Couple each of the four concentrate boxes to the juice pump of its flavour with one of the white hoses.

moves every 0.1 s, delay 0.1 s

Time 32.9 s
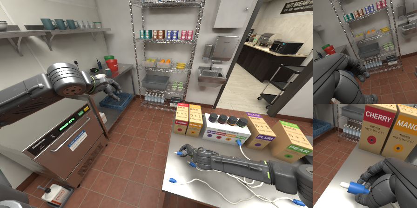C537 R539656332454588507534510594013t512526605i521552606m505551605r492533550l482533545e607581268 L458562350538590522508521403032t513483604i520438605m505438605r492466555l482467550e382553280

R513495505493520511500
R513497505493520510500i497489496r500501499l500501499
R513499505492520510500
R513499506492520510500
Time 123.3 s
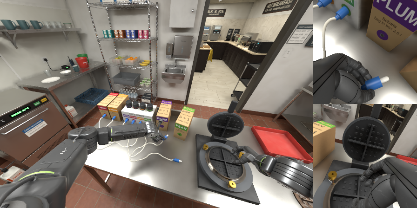C537 R589619308468592522556500583032t513517604i519562606m505562605r492534555l483533550e629563216 L512653356575566497554436445013t513473604i521447605m506448604r491465547l482465543e428591311

L482500509488481494500
L483500510487480494500
L485501513487480494500i498508497m499501500r500499500
L488501518488481494500e505499503
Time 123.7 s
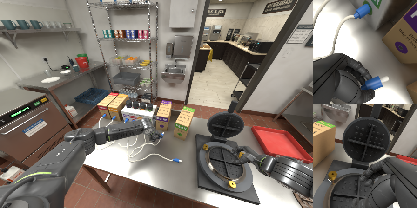C537 R589619308468592522556500583032t513517604i519562606m505562605r492534555l483533550e629563216 L507654360579561506559426469013t513473604i521447605m506448604r491465547l482465543e425591309

L494502521490483495500t503488496i498509497
L500503523492487496500t503486496i498510497m500503499
L503503519495492498500t503485495i498511497m500504499
L503501512
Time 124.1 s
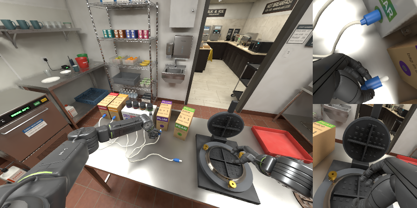C537 R589619308468592522556500583032t513517604i519562606m505562605r492534555l483533550e629563216 L505654368581558514559420489013t513473604i520446605m505448604r491464547l482465543e428591310

L501500505499498500500t503485495i498513496m500505499
Lt502490497i499510496m500502499
L499499499i499510497
hold
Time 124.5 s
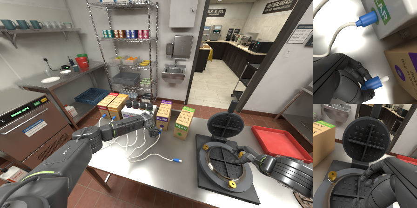C537 R589619308468592522556500583032t513517604i519562606m505562605r492534555l483533550e629563216 L506655370580558515559420492013t512473604i520447605m505448605r491464547l482465543e432591311

L499499500
L500499506499502500500
L501499512498504500500
L502499513
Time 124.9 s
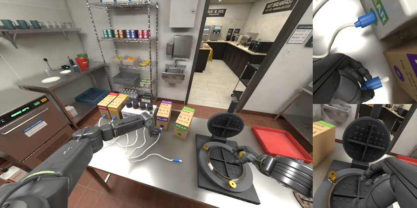C537 R589619308468592522556500583032t513517604i519562606m505562605r492534555l483533550e629563216 L506655371581558513559420492013t512473604i521447606m505448605r491464547l482465543e432591312

L503499511
L502499508
L501499507
L501499506
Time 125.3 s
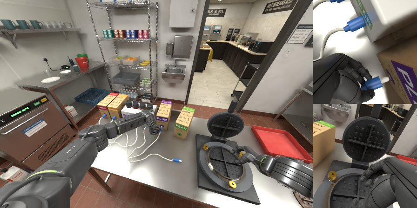C537 R589619308468592522556500583032t513517604i519562606m505562605r492534555l483533550e629563215 L507655375581558511559420492013t512473604i521447606m505448605r491464547l482465543e437591313

L501499506
hold
hold
hold
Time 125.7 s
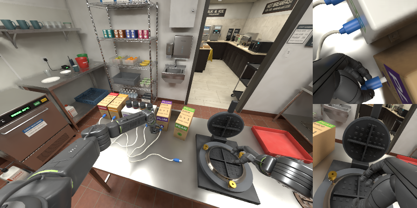C537 R589619308468592522556500583032t513517604i519562606m505562605r492534555l483533550e629563215 L508655377581558511559420492013t512473604i521447606m505448605r491464547l482465543e439591313

hold
L500499503t503486496i497512496m500503499
L502500507t504476490i497517493m500508497r500500501l500500501
L503500510t505470486i496520492m500511495
L504500512t505470485i496520491m500511495
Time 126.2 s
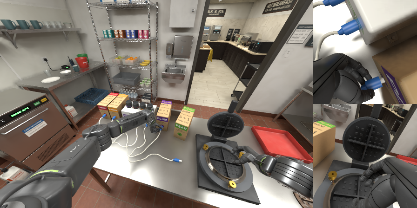C537 R589619308468592522556500583032t513517604i519562606m505562605r492534555l483533550e629563216 L508655378581558511559420492012t512472604i520447606m505448605r491464547l482465543e441591314

L503499513t506466482i496523490m499513494r500500499
L503499514t508462477i499525488m499515492l500500499
Lt510459474i500527487m500518491
Lt510460474i497525489m501520489
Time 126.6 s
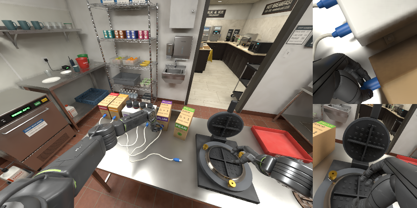C537 R589619309468592522556500583032t513517604i519562606m505562605r492534555l483533550e629563217 L510655382581558510559420492011t509472604i519447605m503449604r491464547l481465543e447590316

L500499504i497524489m502519489
L498500499t510461475
L497500498t509463478i496523490m500518490
L497500498t508465479i497522490m500517490
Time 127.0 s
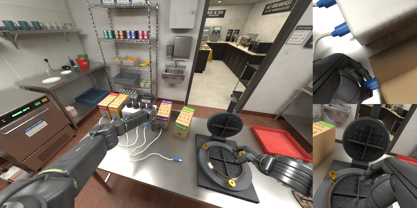C537 R589619309468592522556500583032t513517604i519562606m505562605r492534555l483533550e629563217 L509655382581558510559420492011t510472603i520447606m504449605r491464547l481465543e447590316

L498499498t507466481i496520491m499516491
Lt505468483i496519492m499515492
L498500498i500520492
Lt507466481i500521491
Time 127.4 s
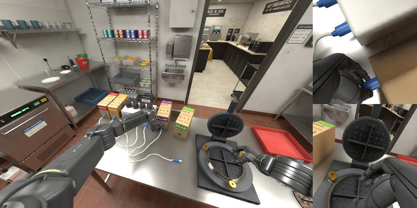C537 R589619308468592522556500583032t513517604i519562606m505562605r492534555l483533550e628563216 L509654380581558511559420492011t510472604i517447605m503449604r491464547l481465543e444590314

Lt505466482
Lt503468483i495518493
L498499502t500482493i494509497m498508496
L498499503t499500500i498500500m499500500
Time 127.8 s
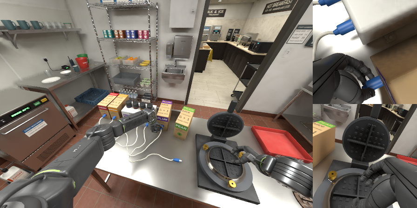C537 R589619308468592522556500583032t513517604i519562606m505562605r492534555l483533550e629563216 L509655380581558511559420492011t513473604i525448605m508449605r491464547l481465543e444591315

Lt500501500i501499500m500499500
Lt500501500i501498500m500498500
L498498501t500500499i500498500m501497500
L497498501t500501499i500497500m501496500
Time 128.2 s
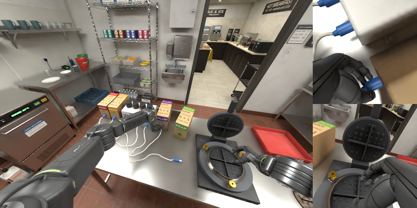C537 R589619308468592522556500583032t513517604i519562606m505562605r492534555l483533550e629563216 L509655380581558511559420492016t512476604i523446606m507448605r491464547l481465543e444591315

L496497500t501507500i499493500m500490500r500500502l500501503
L496497499t501510500i498493500m500489500r500501503
L493494497t500507500m498493500r500502506l501501505
L488490495t500503500m498499500l501500503
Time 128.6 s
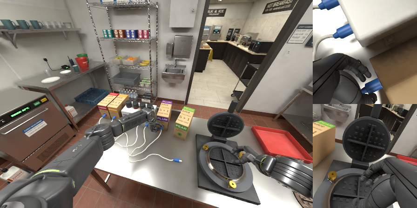C537 R589619308468592522556500583032t513517604i519562606m505562605r492534555l483533550e629563215 L508654380581558511559420492032t513483604i522439606m507437605r492465549l481466545e443590314

L483481492i499499499r500500503l501500503e474491500
L479470487501501500500r500500502e464486500
L482466482503505501500t500499501i499500500r500500502
L490472476507511503500l500500501
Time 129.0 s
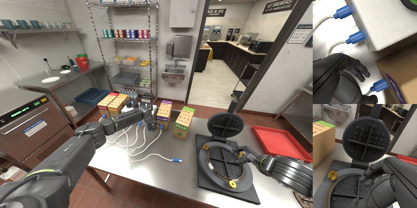C537 R589619308468592522556500583032t513517604i519562606m505562605r492534555l483533550e629563215 L503647378581558511559420491033t513484604i520438605m505438605r492466554l482466548e435588314

L498482473510516505500
L504492473512519506500r500500501
L507499475512519506500
L509503476512519506500l500501501
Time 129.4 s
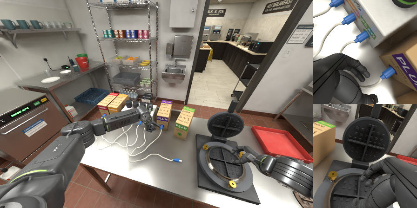C537 R589619308468592522556500583032t513517604i519562606m505562605r492534555l483533550e629563216 L502642369578562504560426471033t513483605i520438605m505438605r492466555l482466549e425585313

L509504477512520506500
L509504476513520506500
L509503476513520506500
L509503476513519506500
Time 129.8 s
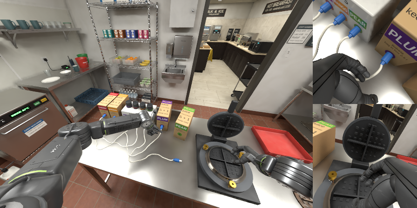C537 R589619308468592522556500583032t513517604i519562606m505562605r492534555l483533550e629563216 L505643361574568496556436447032t513483605i520438605m505438605r492466555l482467550e422585311

L509503477513519506500e498498500
L509504477513519507500
L509504476513519507500
L509504476513519506500
